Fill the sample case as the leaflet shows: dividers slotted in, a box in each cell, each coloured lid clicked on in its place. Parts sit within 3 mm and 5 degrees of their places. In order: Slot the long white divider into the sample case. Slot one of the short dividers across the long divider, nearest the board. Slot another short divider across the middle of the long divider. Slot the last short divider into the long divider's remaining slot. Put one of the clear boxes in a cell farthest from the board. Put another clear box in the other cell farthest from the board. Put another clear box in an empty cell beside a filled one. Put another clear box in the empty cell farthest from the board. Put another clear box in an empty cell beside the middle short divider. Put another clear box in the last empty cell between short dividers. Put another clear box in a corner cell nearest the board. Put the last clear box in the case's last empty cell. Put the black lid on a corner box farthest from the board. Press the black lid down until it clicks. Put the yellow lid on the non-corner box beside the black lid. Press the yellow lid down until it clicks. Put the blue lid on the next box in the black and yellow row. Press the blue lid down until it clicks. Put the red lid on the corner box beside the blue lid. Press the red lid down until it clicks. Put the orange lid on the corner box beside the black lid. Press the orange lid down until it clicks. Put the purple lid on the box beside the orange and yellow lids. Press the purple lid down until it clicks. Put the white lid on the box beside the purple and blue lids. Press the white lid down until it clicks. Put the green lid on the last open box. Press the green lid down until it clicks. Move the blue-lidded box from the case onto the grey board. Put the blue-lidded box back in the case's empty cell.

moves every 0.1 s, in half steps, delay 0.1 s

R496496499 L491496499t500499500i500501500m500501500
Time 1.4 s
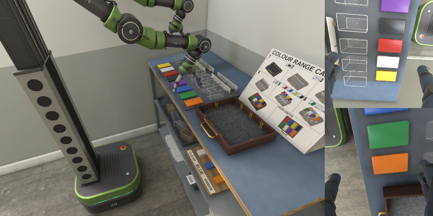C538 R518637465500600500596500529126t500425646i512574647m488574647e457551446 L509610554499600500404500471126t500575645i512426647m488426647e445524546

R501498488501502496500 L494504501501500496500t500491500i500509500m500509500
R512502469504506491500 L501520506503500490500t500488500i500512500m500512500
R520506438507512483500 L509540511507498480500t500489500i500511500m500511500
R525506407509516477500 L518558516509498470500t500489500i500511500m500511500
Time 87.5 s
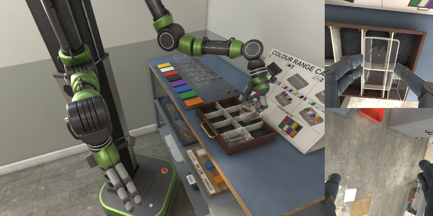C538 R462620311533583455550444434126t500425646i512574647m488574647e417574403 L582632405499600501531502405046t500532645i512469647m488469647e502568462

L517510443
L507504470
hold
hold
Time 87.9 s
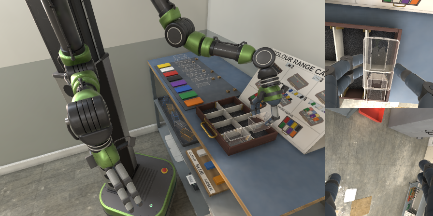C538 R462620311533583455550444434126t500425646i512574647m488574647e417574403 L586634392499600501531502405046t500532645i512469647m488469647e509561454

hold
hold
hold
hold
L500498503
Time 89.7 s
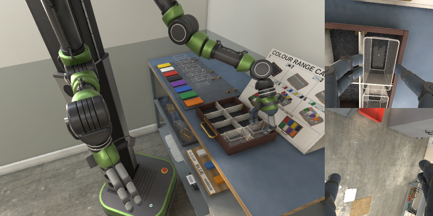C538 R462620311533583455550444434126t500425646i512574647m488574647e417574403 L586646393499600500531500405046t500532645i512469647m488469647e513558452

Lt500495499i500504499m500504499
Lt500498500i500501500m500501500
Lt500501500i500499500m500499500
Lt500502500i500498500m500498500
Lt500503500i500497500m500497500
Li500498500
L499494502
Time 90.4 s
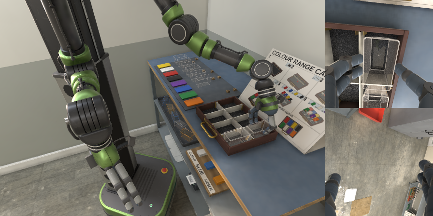C538 R462620311533583455550444434126t500425646i512574647m488574647e417574403 L586646393499600500531500405051t500534646i512466647m488466647e513558452

L499476502
L496456509
L485450541
L473460579
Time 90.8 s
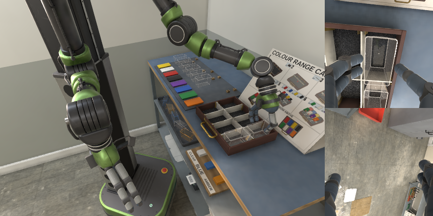C538 R462620311533583455550444434126t500425646i512574647m488574647e417574403 L586642393499600500531500405053t500535646i512466646m488465647e511560453

L460474610
L456486629
L453494636
L453498636
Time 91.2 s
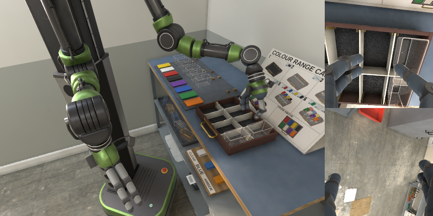C538 R462620311533583455550444434126t500425646i512574647m488574647e417574403 L581638408499600499531499405053t500535646i512466646m488465647e500569464

L453500636
L453500634
L454500635503500500500
L453498634
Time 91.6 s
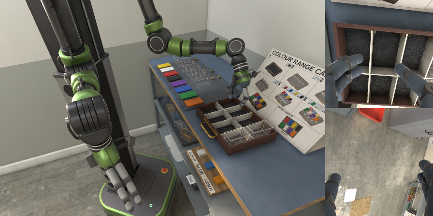C538 R462620311533583455550444434126t500425646i512574647m488574647e417574403 L573638434499600499531499405053t500535646i512466646m488465647e486575475

L453498636
L452500635
L453500634
L453500634
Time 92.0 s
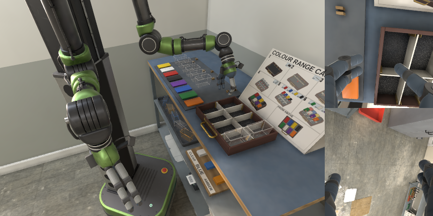C538 R462620311533583455550444434126t500425646i512574647m488574647e417574402 L565637456500600500531500405053t500535646i512466646m488465647e475577481

L454498635
L454498635
L454498635
L453500634
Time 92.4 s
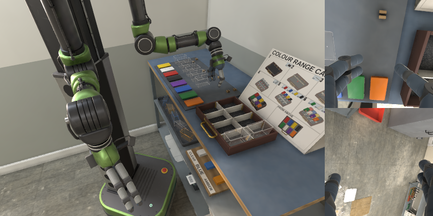C538 R462620311533583455550444434126t500425646i512574647m488574647e417574402 L557637479500600499531500405053t500535646i512466646m488465647e467578482

L456500633
L456500629
L463498609
L472498583
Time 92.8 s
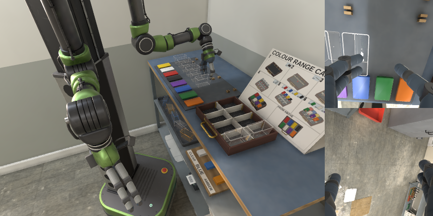C538 R462620311533583455550444434126t500425646i512574647m488574647e417574402 L549637501500600499531499405053t500535646i512466646m488465647e465578482

L483500552
hold
hold
hold
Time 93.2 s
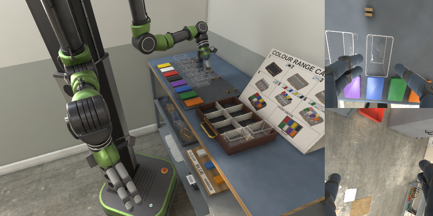C538 R462620312533583455550444434126t500425646i512574647m488574647e417574402 L547637509500600500531500405053t500535646i512466646m488465647e466578483

L498498499
hold
L498504499t500502500i500498500m500498500
L497516500
L497530500t500502500
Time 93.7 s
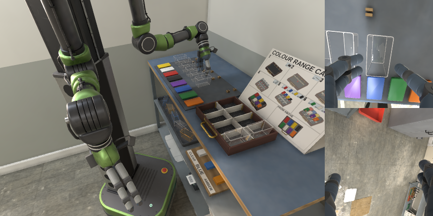C538 R462620311533583455550444434126t500425646i512574647m488574647e417574402 L547637509500600500531500405053t500535646i512466646m488465647e466578483

L499540502
L500540500
L500536500
L498524499
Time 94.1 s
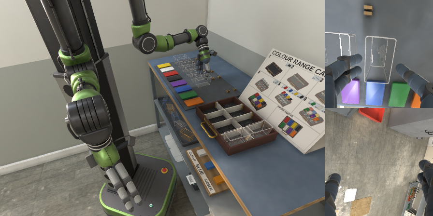C538 R462620311533583455550444434126t500425646i512574647m488574647e417574402 L547643509499600500531500405056t500537645i512464646m488464647e467578484

L497514500
hold
hold
hold
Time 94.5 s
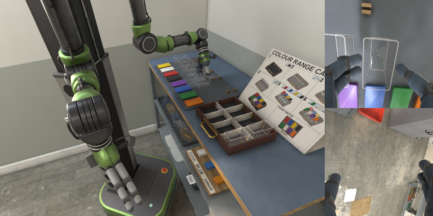C538 R462620311533583455550444434126t500425646i512574647m488574647e417574402 L547647509499600500531500405056t500537645i512464646m488464647e467578484

Lt500496500i500504500m500504500
Lt500495500i500505500m500505500
Lt500495500m500505500
Lt500498500i500501500m500501500
Lt500495499i500504499m500504499
Lt500491498i500507499m500507499
L498494499t500489497i500509498m500509498
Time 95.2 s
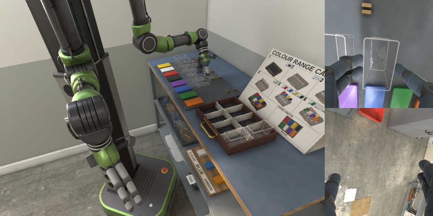C538 R462620311533583455550444434126t500425646i512574647m488574647e417574402 L547647509500600500531500405048t500533646i512468646m488468647e467578484

L498476499
L499456492t500489498i500509499m500509499
L500442466t500490498
L503438431
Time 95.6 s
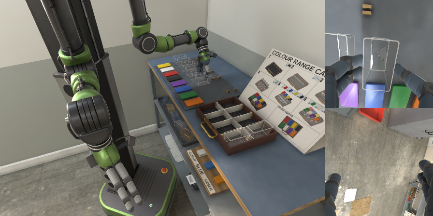C538 R462620312533583455550444434126t500425646i512574647m488574647e417574402 L547644509500600500531500405046t500531645i512469646m488469646e467578484

L505450397
L507466374
L507478364t500492498i500508498m500508498
L507482360t500492499
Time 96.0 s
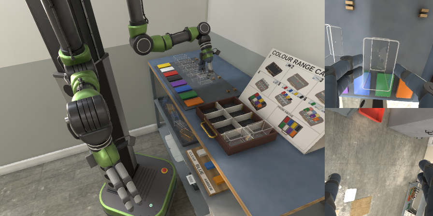C538 R462620311533583455550444434126t500425646i512574647m488574647e417574402 L548635494499600501531501405045t500531645i512469647m488469647e462578481

L507484360i500507499m500507499
L507484360i500507499
L507488360t500490498
L507490360t500491498
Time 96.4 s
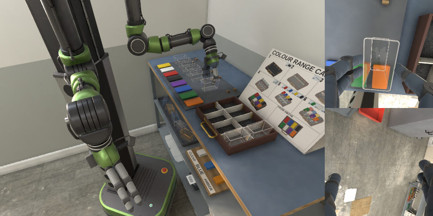C538 R462620311533583455550444434126t500425646i512574647m488574647e417574402 L550632471499600501531502405046t500532645i512469647m488469647e459578482

L509494358
L509496358498500499500t500493499i500507499
L509498358m500506499
L509500358i500506499
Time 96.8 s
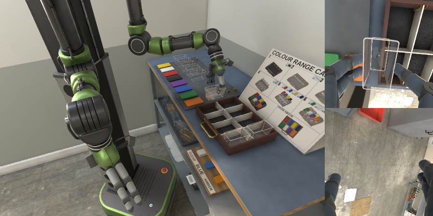C538 R462620311533583455550444434126t500425646i512574647m488574647e417574402 L552631447499600501531502405046t500531645i512469647m488469647e462578482

L509500358t500493499
L509502358
L509506361t500494499
L507512367m500505499
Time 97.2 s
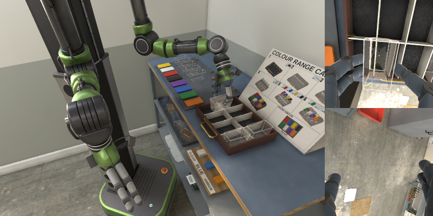C538 R462620311533583455550444434126t500425646i512574647m488574647e417574402 L554632423499600502531502405046t500532645i512469647m488469647e471578478

L506514389
L505514417500500500500
L502508452
hold
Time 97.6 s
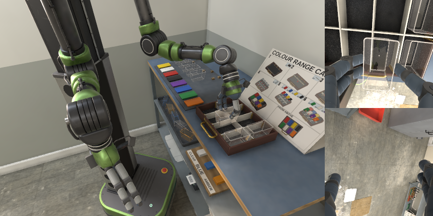C538 R462620311533583455550444434126t500425646i512574647m488574647e417574402 L555634404499600502531502405046t500532645i512469647m488469647e480576470

hold
hold
hold
hold
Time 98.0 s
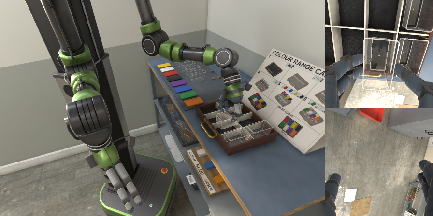C538 R462620311533583455550444434126t500425646i512574647m488574647e417574403 L555634401499600502531502405046t500532645i512469647m488469647e481575469

L499516502
L499532502
L498548503500498500500
L498552503
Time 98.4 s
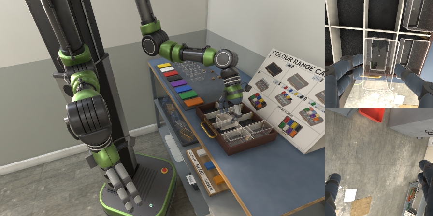C538 R462620311533583455550444434126t500425646i512574647m488574647e417574402 L555637401499600502531502405046t500532645i512469647m488469647e481575469

L498546503
L499534502
L497520500
hold
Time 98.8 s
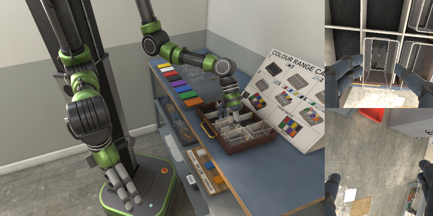C538 R462620311533583455550444434126t500425646i512574647m488574647e417574402 L555645401499600502532502405046t500532645i512469647m488469647e482575468

hold
hold
L499500502t500497499i500503499m500503499
Lt500499500i500500501m500500501
Lt500501500i500498500m500498500
Lt500503500i500497500m500497500
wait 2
